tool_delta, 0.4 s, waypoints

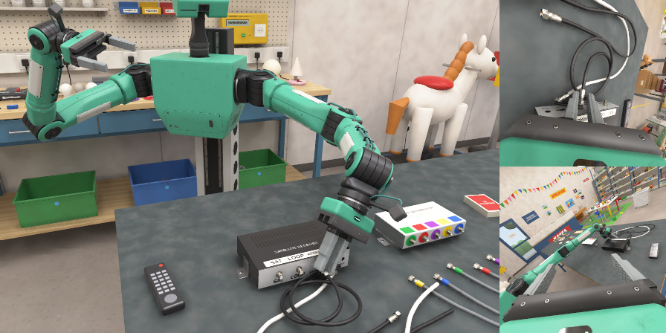R -331 115 955, 94 19 -29, -34 31 -89, 110. L 150 452 570, -43 78 -46, -75 -59 -29, 17. Camera 492, 1 40 92, 100 -1 0

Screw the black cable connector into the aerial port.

R500499502500500500500 L499501501542502514500
